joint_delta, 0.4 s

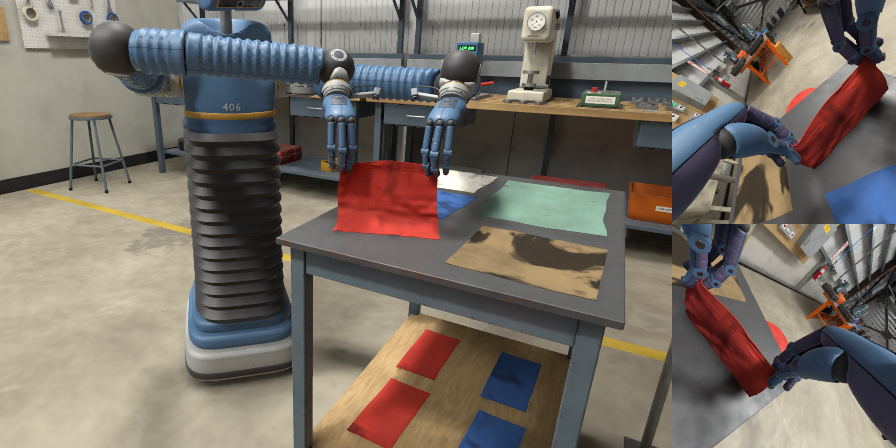R joints 107 5 -95 89 -126 90 -83, 785 203 917, 13 -3 -99, 97 -21 14, 0, tips 14 35 143, 24 46 144, 6 46 143, -11 42 137. L joints 95 59 -80 90 94 -53 -9, 864 375 918, 11 -8 -99, -78 61 -13, 0, tips 15 -35 144, 24 -47 143, 6 -46 143, -11 -42 138. Torso joints 237. Camera 1753 -79 1141, -91 25 -34, 26 97 2

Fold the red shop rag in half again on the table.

R470502527443581482438500t502509499i498493497m500497499r500500500 L518446473440488400505500t501490499i498506497m500504498
